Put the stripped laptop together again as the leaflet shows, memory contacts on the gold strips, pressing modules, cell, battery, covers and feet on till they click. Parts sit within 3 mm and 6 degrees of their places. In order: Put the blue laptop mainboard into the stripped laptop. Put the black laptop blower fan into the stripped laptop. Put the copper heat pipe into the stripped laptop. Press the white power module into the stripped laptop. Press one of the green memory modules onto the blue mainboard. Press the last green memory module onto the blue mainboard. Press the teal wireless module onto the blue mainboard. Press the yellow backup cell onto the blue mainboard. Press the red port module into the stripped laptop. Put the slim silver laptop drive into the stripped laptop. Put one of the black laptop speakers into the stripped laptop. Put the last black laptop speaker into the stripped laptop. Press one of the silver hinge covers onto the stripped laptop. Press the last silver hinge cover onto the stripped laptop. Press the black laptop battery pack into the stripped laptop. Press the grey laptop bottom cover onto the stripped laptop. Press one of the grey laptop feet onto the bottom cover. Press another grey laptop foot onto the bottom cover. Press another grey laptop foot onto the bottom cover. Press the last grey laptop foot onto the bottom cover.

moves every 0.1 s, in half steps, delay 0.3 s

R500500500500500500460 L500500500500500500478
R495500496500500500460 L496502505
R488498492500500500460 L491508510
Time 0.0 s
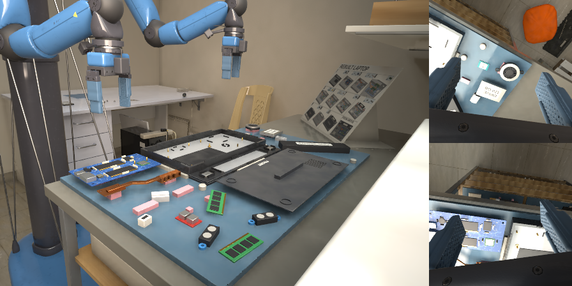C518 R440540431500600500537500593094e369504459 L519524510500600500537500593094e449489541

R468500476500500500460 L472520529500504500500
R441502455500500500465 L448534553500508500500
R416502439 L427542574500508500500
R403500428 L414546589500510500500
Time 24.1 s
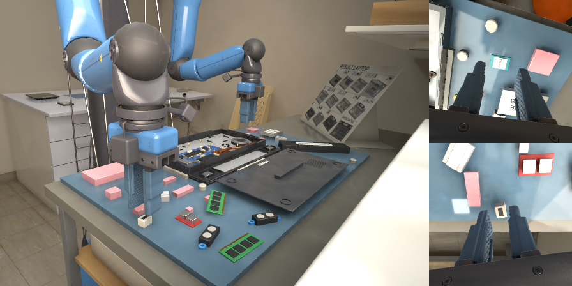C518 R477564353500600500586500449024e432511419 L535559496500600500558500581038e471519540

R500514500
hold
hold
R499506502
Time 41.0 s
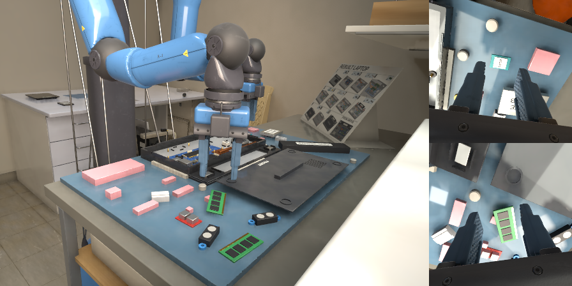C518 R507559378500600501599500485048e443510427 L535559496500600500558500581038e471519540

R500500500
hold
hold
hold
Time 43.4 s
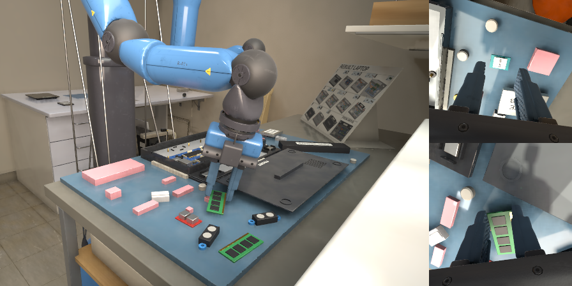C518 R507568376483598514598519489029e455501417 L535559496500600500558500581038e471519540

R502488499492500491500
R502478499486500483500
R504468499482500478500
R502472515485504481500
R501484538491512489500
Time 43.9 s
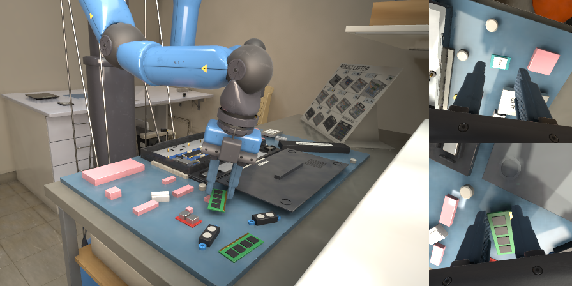C518 R508566376488599510598513488029e453503419 L535559496500600500558500581038e471519540

R499494566495522496500
R497498593498530499500
R495500611500536500500
R495500618500540500500
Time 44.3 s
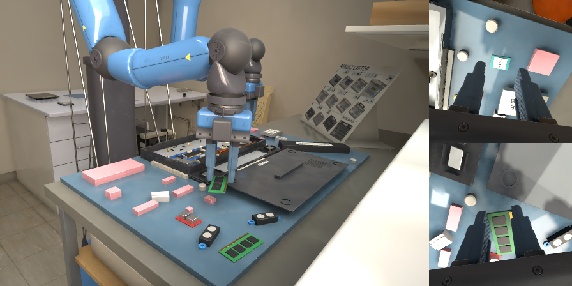C518 R508561381500600500598500481029e444510427 L535559496500600500558500581038e471519540

R495500620502540501500
R494500615502538501500
R494500601502532501500
R496500580502526501500
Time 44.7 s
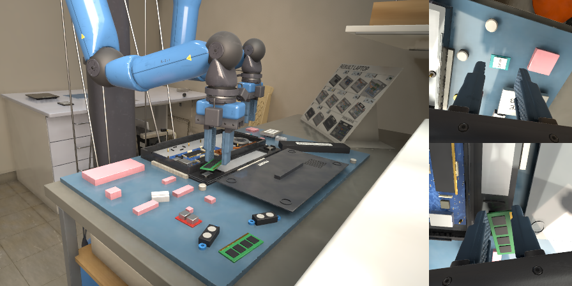C518 R507561406500600499589499455029e436516439 L535559496500600500558500581038e471519540

R499500550502518499500
R499500525
R500500508500502500500
hold
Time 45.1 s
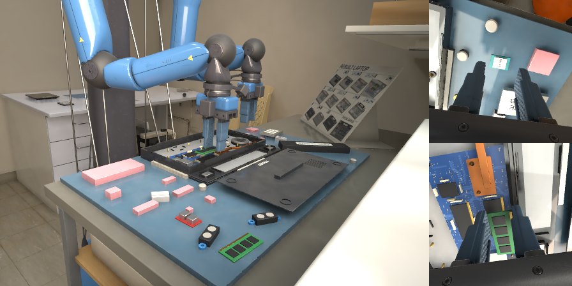C518 R505561426500600500577500436029e430518446 L535559496500600500558500581038e471519540

hold
R500502500
R500504500
R500508500
R498512499
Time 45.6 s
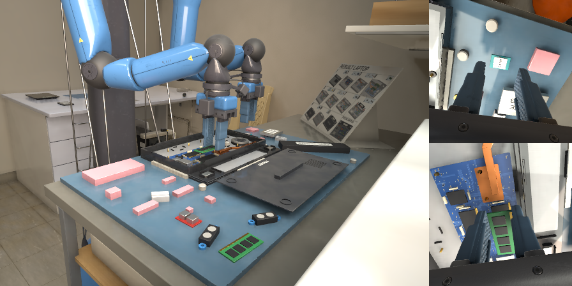C518 R505561427500600500575500434029e429518447 L535559496500600500558500581038e471519540

R498514499
R500514500
R499512502
R499512502
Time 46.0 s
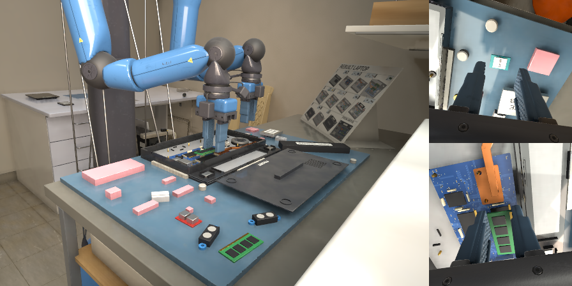C518 R505563427500600500575500434029e429518447 L535559496500600500558500581038e471519540

R500512500
R500512500
R500516500
R500518500
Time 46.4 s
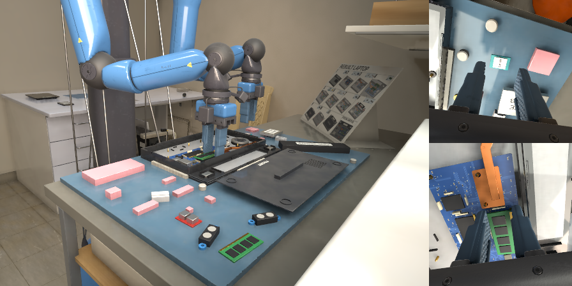C518 R505566428500600500575500434029e428518448 L535559496500600500558500581038e471519540

R500510500
R500502500
hold
R500500500
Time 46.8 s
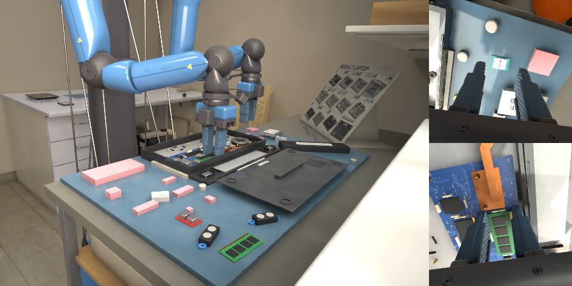C518 R505567428500600500575500434029e428518448 L534558496500600500558500581038e471519540

hold
hold
R498502499500500500510
R500502500500500500505
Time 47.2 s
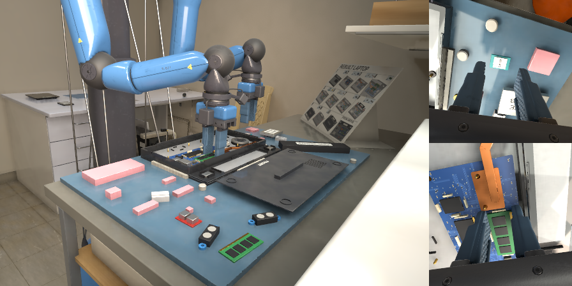C518 R505567428500600500576500434029e428519448 L535559496500600500558500581038e471519540

hold
R500500500498500499500
R501496498
R501488498
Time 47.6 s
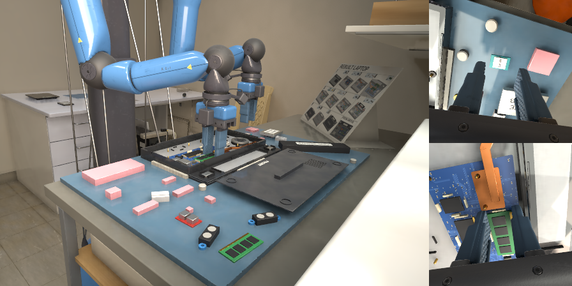C518 R505567428500600501575501434030e428518447 L535559496500600500558500581038e471519540

R501478496
R502468494
R503470476500500500514
R508484446500502500500
